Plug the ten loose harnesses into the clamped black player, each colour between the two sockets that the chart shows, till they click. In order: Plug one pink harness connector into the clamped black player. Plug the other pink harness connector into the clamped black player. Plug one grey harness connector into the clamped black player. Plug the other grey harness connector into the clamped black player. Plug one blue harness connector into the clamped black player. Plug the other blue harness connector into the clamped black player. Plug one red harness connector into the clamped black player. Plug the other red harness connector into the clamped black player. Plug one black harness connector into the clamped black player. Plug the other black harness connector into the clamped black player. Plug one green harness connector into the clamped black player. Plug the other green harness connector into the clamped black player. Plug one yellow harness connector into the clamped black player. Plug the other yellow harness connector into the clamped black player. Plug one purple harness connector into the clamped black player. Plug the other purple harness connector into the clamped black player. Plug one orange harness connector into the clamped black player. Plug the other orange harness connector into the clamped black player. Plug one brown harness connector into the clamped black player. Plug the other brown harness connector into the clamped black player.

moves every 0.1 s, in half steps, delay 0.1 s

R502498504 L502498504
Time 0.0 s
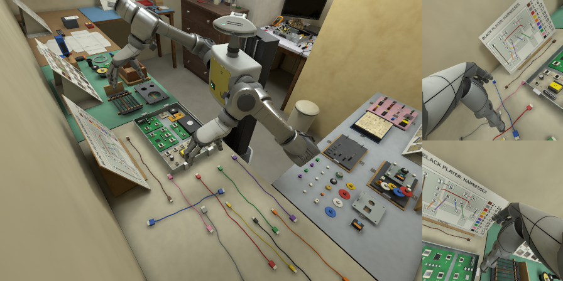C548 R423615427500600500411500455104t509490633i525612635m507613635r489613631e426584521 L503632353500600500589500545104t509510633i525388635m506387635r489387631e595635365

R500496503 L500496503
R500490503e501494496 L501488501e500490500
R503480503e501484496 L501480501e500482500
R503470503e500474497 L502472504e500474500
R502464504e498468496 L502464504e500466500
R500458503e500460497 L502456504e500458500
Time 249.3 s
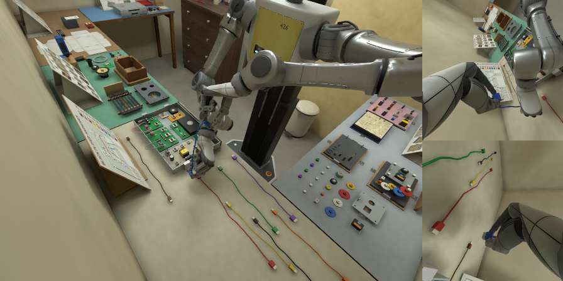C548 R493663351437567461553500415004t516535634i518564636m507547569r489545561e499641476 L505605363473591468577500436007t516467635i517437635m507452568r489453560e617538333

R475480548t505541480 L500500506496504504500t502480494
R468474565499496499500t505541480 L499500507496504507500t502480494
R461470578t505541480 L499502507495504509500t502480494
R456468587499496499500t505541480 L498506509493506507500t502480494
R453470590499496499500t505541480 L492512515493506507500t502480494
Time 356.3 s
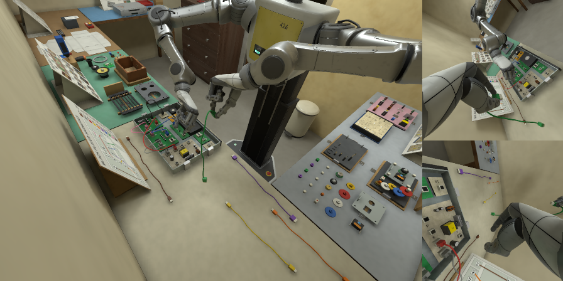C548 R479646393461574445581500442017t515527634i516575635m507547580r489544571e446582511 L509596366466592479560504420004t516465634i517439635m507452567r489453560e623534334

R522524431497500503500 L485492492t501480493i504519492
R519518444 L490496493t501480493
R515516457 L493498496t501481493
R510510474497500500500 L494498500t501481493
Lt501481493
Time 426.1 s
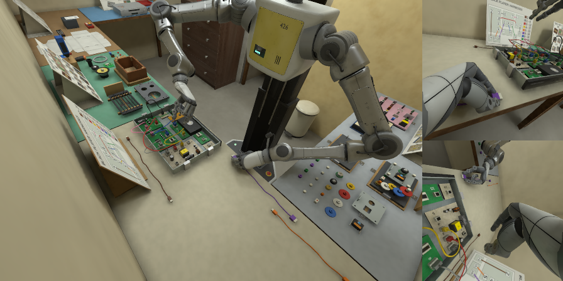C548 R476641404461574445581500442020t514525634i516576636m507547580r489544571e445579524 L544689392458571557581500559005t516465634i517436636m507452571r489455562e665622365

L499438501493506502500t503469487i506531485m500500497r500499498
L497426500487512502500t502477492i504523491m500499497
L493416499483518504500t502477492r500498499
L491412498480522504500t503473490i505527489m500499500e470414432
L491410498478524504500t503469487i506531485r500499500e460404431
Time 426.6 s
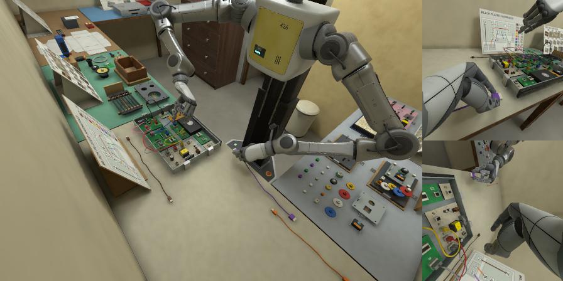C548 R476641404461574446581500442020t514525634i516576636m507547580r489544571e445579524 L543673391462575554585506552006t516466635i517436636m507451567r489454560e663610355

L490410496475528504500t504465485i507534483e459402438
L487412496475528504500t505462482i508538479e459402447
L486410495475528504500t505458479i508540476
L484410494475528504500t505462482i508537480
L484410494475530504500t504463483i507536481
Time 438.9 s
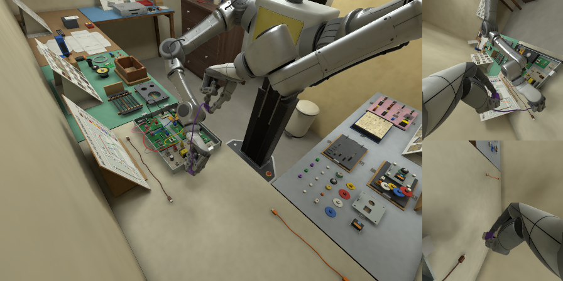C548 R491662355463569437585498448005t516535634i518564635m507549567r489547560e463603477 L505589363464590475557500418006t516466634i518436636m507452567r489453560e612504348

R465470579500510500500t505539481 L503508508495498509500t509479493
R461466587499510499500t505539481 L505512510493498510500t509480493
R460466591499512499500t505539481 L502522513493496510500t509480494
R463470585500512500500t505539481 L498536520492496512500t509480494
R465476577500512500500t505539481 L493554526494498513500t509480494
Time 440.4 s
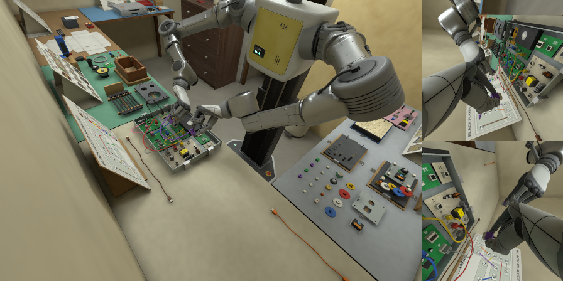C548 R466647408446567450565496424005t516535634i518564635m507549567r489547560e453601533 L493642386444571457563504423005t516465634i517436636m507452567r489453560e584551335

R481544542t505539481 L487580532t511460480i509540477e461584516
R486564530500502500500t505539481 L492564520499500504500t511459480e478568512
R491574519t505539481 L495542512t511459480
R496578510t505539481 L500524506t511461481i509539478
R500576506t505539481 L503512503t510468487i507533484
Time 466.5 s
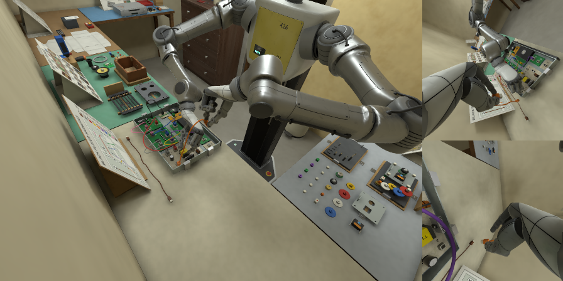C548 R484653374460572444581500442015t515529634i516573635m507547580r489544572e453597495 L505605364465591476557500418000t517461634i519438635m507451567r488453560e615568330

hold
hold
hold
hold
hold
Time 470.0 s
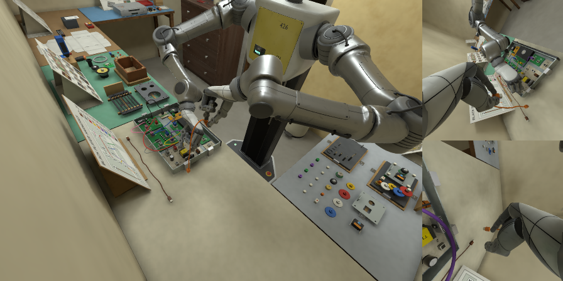C548 R484653374460572444581500441015t515529634i516573635m507547580r489544572e453597495 L505605364465591476557500418000t517461634i519438635m507451567r488453560e615568330

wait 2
Lt505483494
Lt505483494
R504500498499502501500 Lt505483494
R515506489499510501500 Lt505483494
R526512478497522503500 Lt505483494
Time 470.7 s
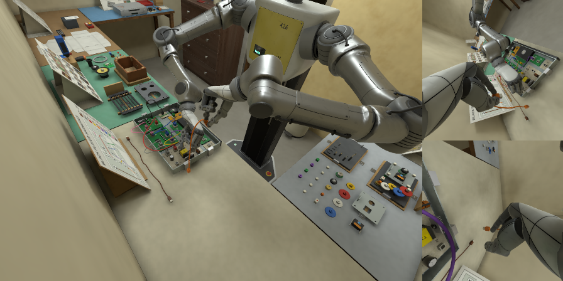C548 R485653373458572444580500440015t515529634i516573635m507547580r489544572e453597495 L505605364465591476557500418000t517461634i519438635m507451567r488453560e615568330

R537516466496532504500 Lt505483494
R542520460496536504500 Lt505483494
R539522457496536504500 Lt505483494
R529522459495532506500 Lt505483494
R515520463496524504500 Lt505483494
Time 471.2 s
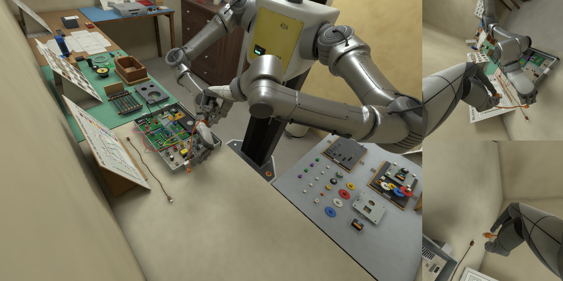C548 R494659363441569458558500419015t515529634i516573635m507547580r489544572e471620482 L505605363465591476557500418000t517461634i519438635m507451567r488453560e615568330

R499516469497516503500 Lt505483494
R485514475e516504477 Lt505483494
R481510482e504496484 Lt506483494
R481506488e500494492 Lt506483494
R487500494e500496494 Lt506483494
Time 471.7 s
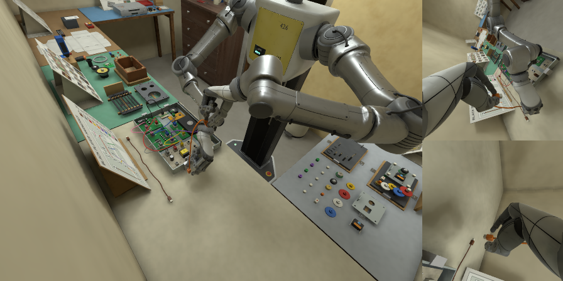C548 R491663356437568462552500415015t515529634i516573635m507547580r489544572e476623477 L504605364465591476557500418000t517461634i519438635m507451567r488453560e614568330

R493498499e500496497 Lt506483494
Re501498499 Lt506483494
Lt506483494
Rt500503500i500497500 Lt506483494
Rt501505500i500495500 Lt506483494
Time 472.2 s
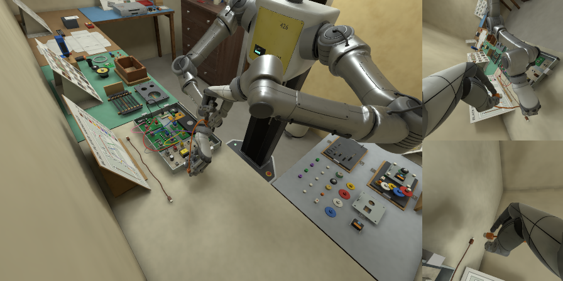C548 R490663355437568461553500415015t515529634i516573635m507547580r489544572e476622477 L505605364465591476557500418000t517461634i519438635m507451567r488453560e615568330

Ri500495500 Lt506483494
Rt501504500i501495500 Lt506483494
Rt501504500i501495500 Lt506483494
Rt501504500i501495500 Lt506483494
Rt500504500i500495500 Lt506483494i501516494
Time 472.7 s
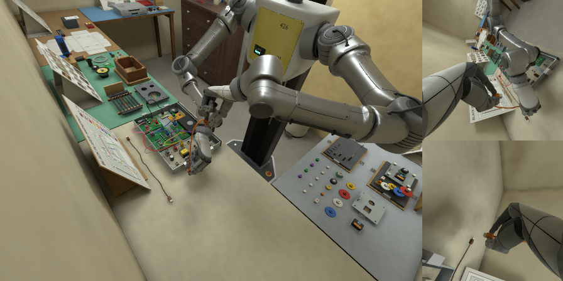C548 R490663355437568461553500415004t516536634i517565636m507547580r489544572e476622477 L505605364465591476557500418000t517461634i519438635m507451567r488453560e614568330

Rt500504500i500495500 Lt506483494
Rt500505499i500494498 Lt506483494
Rt502522492i504478491m500500498r500500497 Lt506483494
Rt504536483i507464481m500500496 Lt506483494
Rt506541478i509460476r500500497 Lt506483494
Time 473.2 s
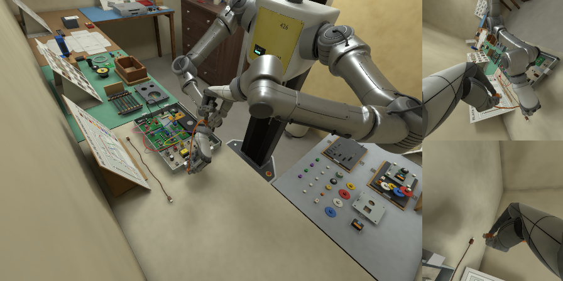C548 R490663355437568461553500415000t517539634i518561636m507547579r489544570e476622477 L505605364465591476557500418000t517461634i517438635m507451567r488453560e614568330

Rt505540478m500500497r500500497 Lt506483494
Rt505540479m500500497r500500497 Lt506483494
Rt505540479m500500497r500500497 Lt506483494
Rt505540479m500500497r500500497 Lt506483494
Rt505540479m500500497r500501497 Lt506484494
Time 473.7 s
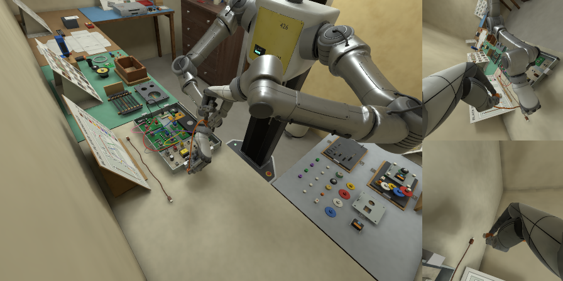C548 R490663355437568461553500415000t517540634i517561635m507547573r489544565e476622477 L505605364465591476557500418000t517460634i517438635m507451567r488453560e614568330

Rt505540479m500500497r500501497 Lt506484494
R502494510t505540479m500500497 L504500504t506484494
R504488528t505540479m500501497r500501498 L516502506497498503500t506484494
R508480551497498500500t505540479 L527506509496498504500t506484494i503517493
R510472572497496500500t505540479r499501499 L540510512495498509500t506484494
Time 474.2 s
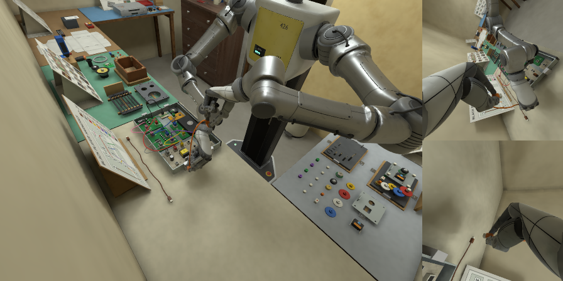C548 R490662359437568461553500415000t517540634i517561635m507548569r489545561e475622478 L507605364464590475557500418000t517460634i517438635m507451567r488453560e616568330

R511466586497494500500t505540479r499501499 L546518515495496512500t506484494
R511466594499494499500t505540479 L547530516494494513500t506482494i503518493
R511470592500494500500t505540479e465488571 L543546521492494515500t506478491i504522490
R509478585499494501500t505540479e470486568 L534564525491494516500t506473489i505526488
R508486575497492500500t505540479e477490566 L525582529489492517500t507470486i505530484
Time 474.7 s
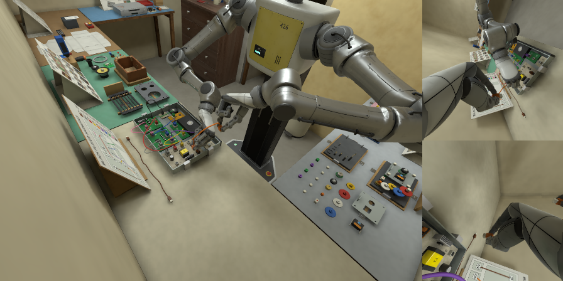C548 R493653381440567456558498418000t517540634i517561635m507548568r488546560e466622497 L518614367455583468561502421000t517460633i520438635m507451567r488453560e631568331

R506494565499492499500t505540479 L517596535488492519500t507467484i504534481e520570510
R507502558499492499500t505540479 L512604538490494520500t508463481i507536479e516598518
R506512549497492500500t505540479 L509602535492494517500e518616527
R506522541497494500500t505540479 L508596529494494513500e525628541
R502534534499496499500t505540479 L505588524495496509500e526630554
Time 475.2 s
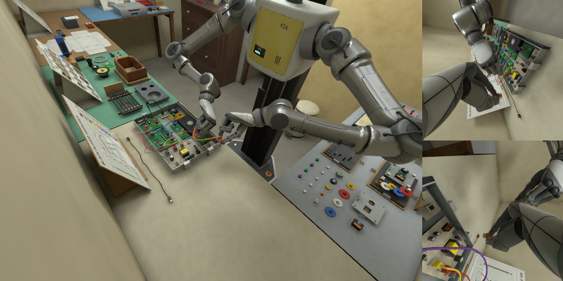C548 R495654396443566450563496423000t517540634i517561635m507548568r488546560e463621513 L521639375445572458565506424000t517460634i517439635m507451567r488453560e638588336

R498544526t505540479 L502574518496498504500e522614556
R495550520t505540479 L496560516496498502500
R492550517t505540479 L492548517t508465482i508534481
R487546520t505540479 L488532519t507472487i506528486
R483540525t506540478i509460476 L484522523t506478491i504522490r500500499
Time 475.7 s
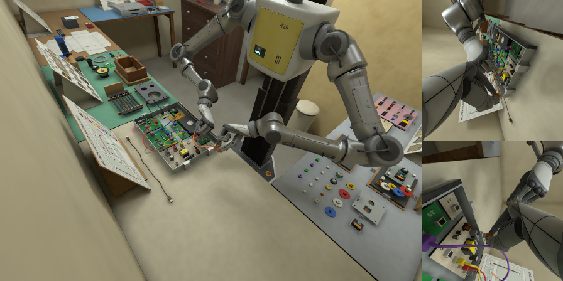C548 R494666401445566449564495424000t517540634i517561635m507548568r488546560e467626523 L520656379443569455566506425000t517460634i517438635m507451567r488453560e642613347

R480530528t506540478 L480514528t505484494i503516493m500500499
R477526531t506540479 L477512531500500500500t505484494i502517493e477548528
R479522529t506540479 L477510531t505484495m499500500r500500501e477552534
R480518528t506540479 L480508528t506484494
R483514525t506540479 L484506523t506483494m500500501
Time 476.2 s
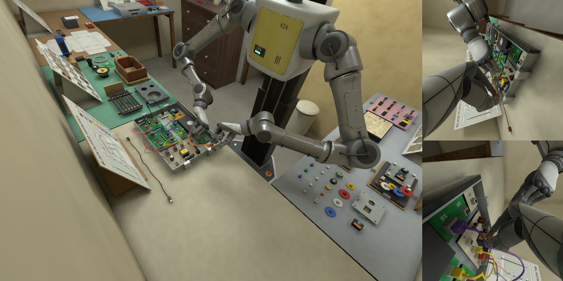C548 R488674408445566449564495424000t517540634i517561636m507548568r488546560e470628532 L514661386443569455566506425000t517461634i517438635m507451567r488453560e637625354

R488510519t506540479 L488504519t506483494
R491508513t506540479 L491502516t505484494
R493506510t506540479 L495500512t505484494
Rt506540479 Lt505484494
Rt506540479 Lt505483494
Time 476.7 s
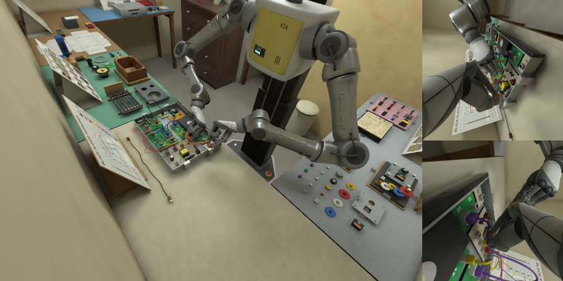C548 R485677412445566449564495424000t517540634i517561636m507548568r488546560e471628537 L511662390443569455566506425000t517461634i517438635m507451567r488453560e633630358

Rt506540479 Lt505483494
Rt506540479 Lt505483494
Rt506540479 Lt505484494
Rt506540479 Lt505484494
Rt506540479 Lt505483494
Rt506540479 Lt505483494
Rt506540479 Lt505484494
R501498499t506540479 Lt505484494
Rt506540479 Lt505484494
R501498501t506540479 Lt505483494
Rt506540479 Lt505483494
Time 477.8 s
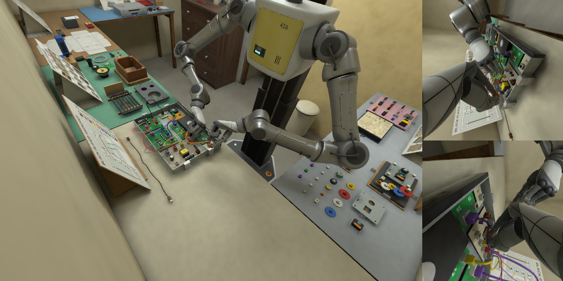C548 R485677412445566449564495424000t517540634i517561636m507548568r488546560e471628537 L511662390443569455566506425000t517461634i517438635m507451567r488453560e633630358

Rt506540479 Lt505484494
Rt506540479 Lt505484494
R501498501499500501500t506540479 Lt505484494
R501502501497502506500t506540479 Lt505484494
R504506501496508510500t506540479 Lt505484494
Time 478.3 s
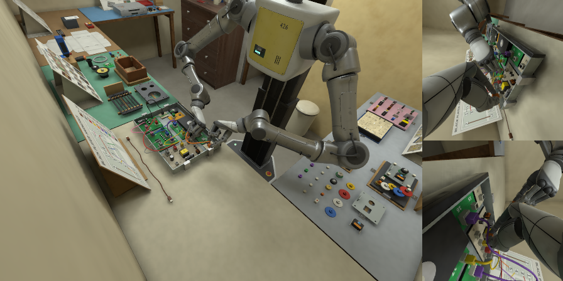C548 R485677412444565449564495423000t517540634i517561636m507548568r488546560e471628537 L511662390443569455566506425000t517461634i517438635m507451567r488453560e633630358

R504510504496508507500t506540479 Lt505484494
R503508503t506540479 Lt505484494
R501508501499500501500t506540479 Lt505484494
R501506501t506540479 Lt504484494
R501508501t506540479 Lt504484494
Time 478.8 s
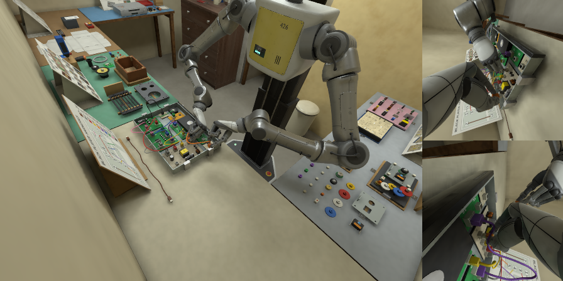C548 R485679412439562450561496421000t517540634i517561636m507548568r488546560e476633538 L511662390443569455566506425000t517461634i517438635m507451567r488453560e633630358

R501510501t506540479 Lt504484494
R500510503t506540479
R500512503t506540479
R499512501t505540479
Rt506540479
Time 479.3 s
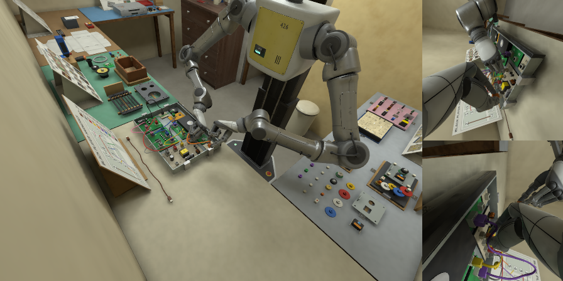C548 R485680412439561449562496421000t517540634i517561636m507548568r488546560e478634538 L511662390443569455566506425000t517461634i517438635m507451567r488453560e633630358

Rt506540479
Rt506540479
Rt506540479
R499512501t506540479
R499516501t506540479
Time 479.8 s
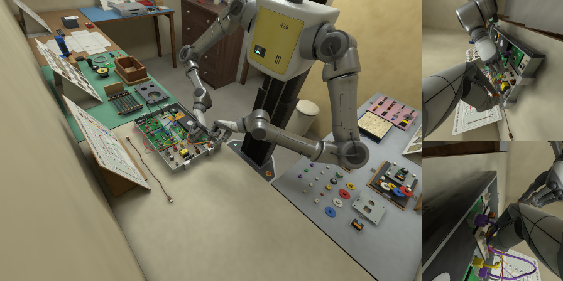C548 R485681412439561449562496421000t517540634i517561636m507548568r488546560e478634538 L511662390443569455566506425000t517461634i517438635m507451567r488453560e633630358

R499518501t506540479
R497518500t506540479 L500500500
R499514501t506540479
R503512503t506540479
Rt506540479
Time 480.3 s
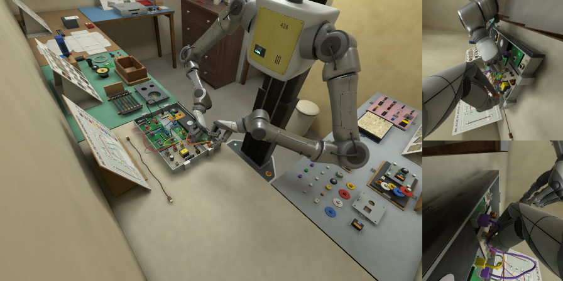C548 R485682412439561449562496421000t517540634i517561636m507548568r488546560e478635538 L511662390443569455566506425000t517461634i517438635m507451567r488453560e633630358

Rt506540479
Rt506540479
Rt506540479
Rt506540479
R501506501t506540479
R501500501t505540480
R501500501t504532485i507467482m500500501r501499502
R501500501t501513495i503486494m500497504r501499505
Rt499496499i499505499m500497508r501497510
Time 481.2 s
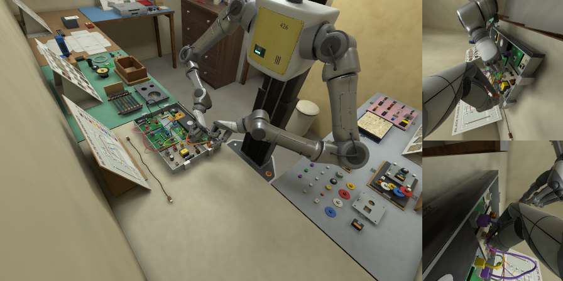C548 R485682412439561450562496421000t517539634i517561635m507548568r489546560e478635538 L511662390443569455566506425000t517461634i517438635m507451567r488453560e633630358

Rt499493500i499508500m499500509r500498509
Rt499492500i499509500
Rt499493501i499506501m500501504
Ri499501500m500500502
hold
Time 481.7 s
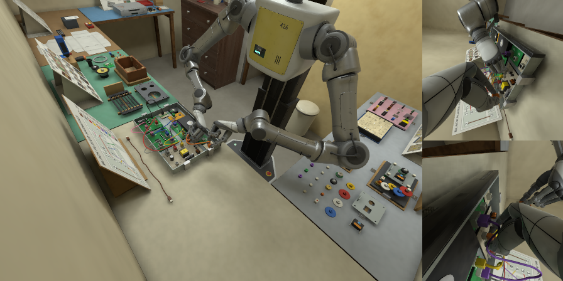C548 R485682412439562450561496421011t515531634i517570635m507547579r489543571e478635538 L511662390443569455566506425000t517461634i517438635m507451567r488453560e633630358

R504492504i500499500
R510484509
R518468516t500501500
R523450519t500502500
R525428520t501503500e468466503
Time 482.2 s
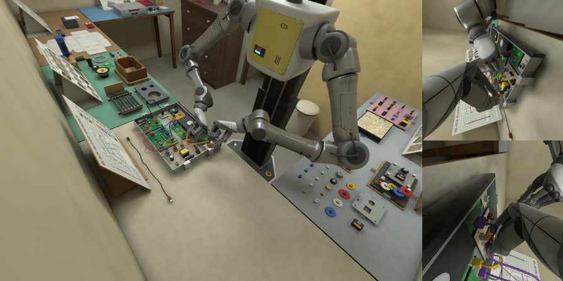C548 R487679414439562450562496421012t515529634i516570636m507547580r489543571e477634540 L511662390443569455566506425000t517461634i517438635m507451567r488453560e633630358

R523410519e459458498
R514398518t500501500e454450494 L500498506
R504398517501500499500e451444491 L498498511
R490414526504500498500 L494498530
R475436539507498495500 L491498549e477532528
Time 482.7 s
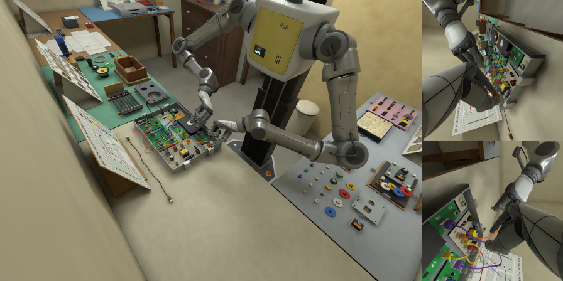C548 R491656418440562450562496421010t516532634i516570636m507547580r489543571e467622540 L511662390443569455566506425000t517461634i517438635m507451567r488453560e633631358

R460474553510498492500 L488496570e470550551
R450512563511498491500 L484496586e468570579
R449542562510498492500 L484502588e467568584
R454558556508498494500 L487508580e469552569
R467554543506498497500 L489522563e483538560
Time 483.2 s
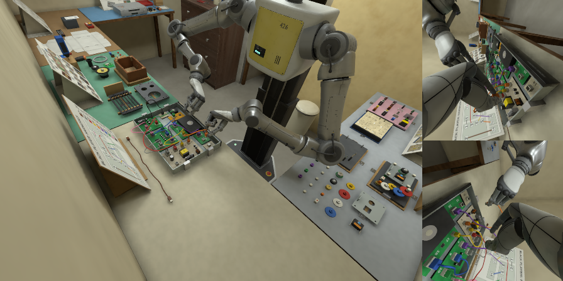C548 R481652432444569454563499422010t516532634i516570636m507547580r489543571e461605553 L507662408443569455566506425000t517461634i517438635m507451567r488453560e626645374

R476540529504498498500 L492538547e502538569
R489522515 L498548526t503483494i504519492e515528557
R497508506 L502552510t503478492i504523490e522520541
L503544503t503478491i504524489e518512530
L503530500t503484495i500517493e514508523
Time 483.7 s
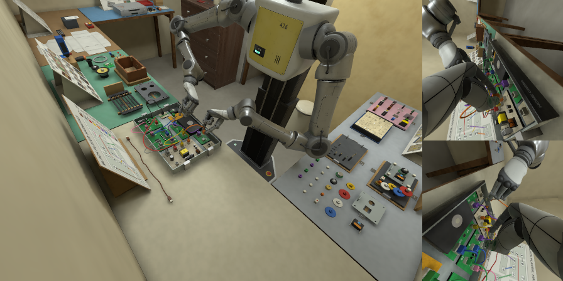C548 R475662439446572455564500423010t516532634i516570636m507547580r489543571e463603560 L505672419443569455566506425000t517461634i521439635m507451567r488453560e626653389

R503500500 L503514500
hold
R503498500 Lt503483494
hold
hold
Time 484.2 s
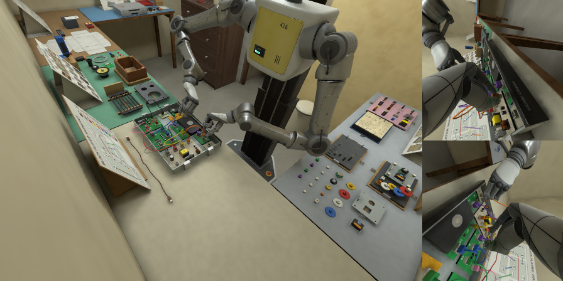C548 R475662439446572455564500423010t516532634i516570636m507547580r489543571e463603560 L505676419443569455566506425000t517461634i518439635m507451567r488453560e628655392

hold
hold
L501500499
L503500497
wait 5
L503504500500502500500
L503508503
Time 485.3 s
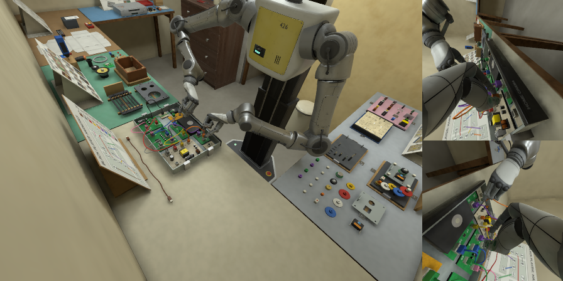C548 R475662439446572455564500423010t516532634i516570636m507547580r489543571e463603560 L505676419443569455566506425000t517461634i518439635m507451567r488453560e628654392

R504498498 L503508503500502500500
L503508500e503504508
L503508500e506506517
L503508500e505506518
L501506501e503504511
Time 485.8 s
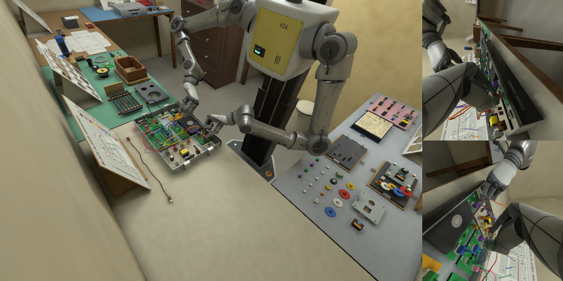C548 R475662439446572455564500423010t516532634i516570636m507547580r489543571e463603560 L505679419443569456565506424000t517461634i518439635m507451567r488453560e630655395

L503510500e502502504
L501512499t504481493i503518492e499500499
L500512497t505477491i504522490e498500496
Lt505473488i504526487e497500497
Lt506469486i506528486
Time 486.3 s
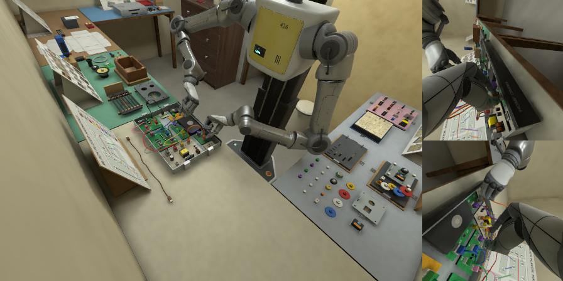C548 R476662439446572455564500423010t516532634i516570636m507547580r489543571e463603560 L505680419442569456565506424000t517461634i517439634m507451567r488453560e630656395

L500508497t506466483i507532482
Lt507463480i508535479
L500508497t507463480
L498512496t507463481e499502504
L498514496t506463481e501504511
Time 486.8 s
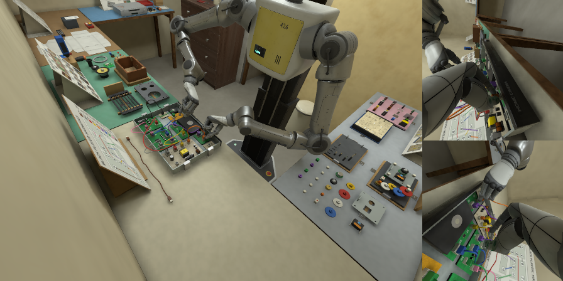C548 R476662439446572455564500423010t516532634i516570636m507547580r489543571e463603560 L505681419442569456565506424000t517460633i517439634m507451567r488453560e630656395

L497516494t506463481e501504514
R500500500 L495518493t506463481e499504513
L497518494t505462480i508535480e500504508
L501510499t505462480e502502504
Lt505462480
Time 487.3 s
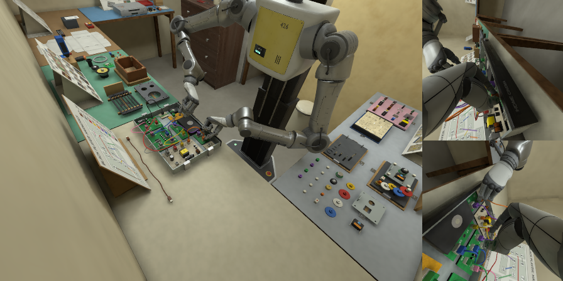C548 R475662439446572455564500423010t516532634i516570636m507547580r489543571e463603560 L504682419442569456565506424000t517460633i517439634m507451567r488453560e631657399

Lt505462480
Lt505462480
Lt505462480
Lt505462480
L501506499t505462480
L503500500t503471487i505527486
Lt501490497i502510497
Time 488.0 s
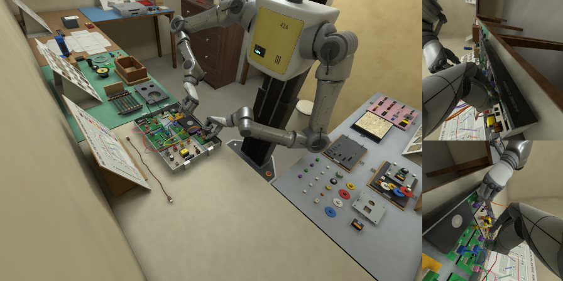C548 R475662439446572455564500423010t516532634i516570636m507547580r489543571e463603560 L505682419442569456565506424000t517460633i517439634m507451567r488453560e631657399

Lt500501500i499500500
Li499500500
Li500500499
L501500499t500500499i500500499
Lt500502500i500498500
Lt500503500i500497500
